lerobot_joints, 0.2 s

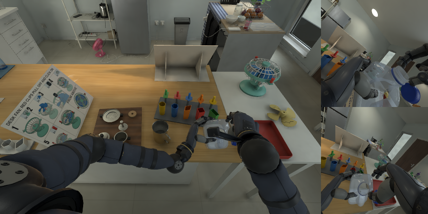R joints 21 20 -39 128 -6 -84 50, 511 -76 1150, 34 14 -93, 94 -6 34, 48, tips 11 16 124, 25 78 125, 6 79 125, -10 41 63, -22 39 56. L joints 37 22 -88 81 101 58 20, 557 -40 1073, 55 -83 0, -79 -52 -33, 60, tips -2 -7 122, 21 -80 125, 3 -83 127, -12 -86 122, -27 -87 109. Torso joints 911. Base. Head 22 48. Camera 125 29 1621, 62 25 -74, 38 -93 0
{"right_j1.pos": 20.8, "right_j2.pos": 19.8, "right_j3.pos": -39.3, "right_j4.pos": 127.6, "right_j5.pos": -6.3, "right_j6.pos": -84.4, "right_j7.pos": 50.1, "right_grip.pos": 50, "right_thumb_x.pos": 10.9, "right_thumb_y.pos": 16.2, "right_thumb_z.pos": 124.0, "right_index_x.pos": 24.6, "right_index_y.pos": 78.3, "right_index_z.pos": 125.4, "right_middle_x.pos": 6.3, "right_middle_y.pos": 79.5, "right_middle_z.pos": 125.1, "right_ring_x.pos": -9.6, "right_ring_y.pos": 40.5, "right_ring_z.pos": 63.1, "right_little_x.pos": -21.7, "right_little_y.pos": 39.4, "right_little_z.pos": 55.8, "left_j1.pos": 36.9, "left_j2.pos": 21.6, "left_j3.pos": -88.4, "left_j4.pos": 81.3, "left_j5.pos": 100.9, "left_j6.pos": 58.3, "left_j7.pos": 20.3, "left_grip.pos": 62, "left_thumb_x.pos": -1.6, "left_thumb_y.pos": -6.9, "left_thumb_z.pos": 122.0, "left_index_x.pos": 21.0, "left_index_y.pos": -80.2, "left_index_z.pos": 125.3, "left_middle_x.pos": 2.7, "left_middle_y.pos": -82.9, "left_middle_z.pos": 126.9, "left_ring_x.pos": -12.1, "left_ring_y.pos": -86.1, "left_ring_z.pos": 121.6, "left_little_x.pos": -26.6, "left_little_y.pos": -87.2, "left_little_z.pos": 108.6, "t1.pos": 911.0, "forward.pos": 0.0, "left.pos": 0.0, "turn_left.pos": 0.0, "pan.pos": 22.0, "tilt.pos": 47.9}

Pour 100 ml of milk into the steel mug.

{"right_j1.pos": 21.3, "right_j2.pos": 21.9, "right_j3.pos": -39.6, "right_j4.pos": 128.1, "right_j5.pos": -3.4, "right_j6.pos": -82.0, "right_j7.pos": 47.5, "right_grip.pos": 60, "right_thumb_x.pos": 16.8, "right_thumb_y.pos": 8.3, "right_thumb_z.pos": 124.0, "right_index_x.pos": 23.4, "right_index_y.pos": 81.3, "right_index_z.pos": 125.4, "right_middle_x.pos": 6.3, "right_middle_y.pos": 82.1, "right_middle_z.pos": 125.0, "right_ring_x.pos": -9.6, "right_ring_y.pos": 40.0, "right_ring_z.pos": 66.5, "right_little_x.pos": -21.5, "right_little_y.pos": 39.4, "right_little_z.pos": 57.1, "left_j1.pos": 36.7, "left_j2.pos": 21.4, "left_j3.pos": -88.2, "left_j4.pos": 81.6, "left_j5.pos": 100.8, "left_j6.pos": 58.9, "left_j7.pos": 19.3, "left_grip.pos": 46, "left_thumb_x.pos": 9.9, "left_thumb_y.pos": -59.6, "left_thumb_z.pos": 108.3, "left_index_x.pos": 20.3, "left_index_y.pos": -52.0, "left_index_z.pos": 118.5, "left_middle_x.pos": 4.7, "left_middle_y.pos": -62.7, "left_middle_z.pos": 120.8, "left_ring_x.pos": -12.0, "left_ring_y.pos": -79.0, "left_ring_z.pos": 121.3, "left_little_x.pos": -27.9, "left_little_y.pos": -82.6, "left_little_z.pos": 109.7, "t1.pos": 911.4, "forward.pos": -0.3, "left.pos": 0.0, "turn_left.pos": 0.0, "pan.pos": 22.0, "tilt.pos": 47.9}
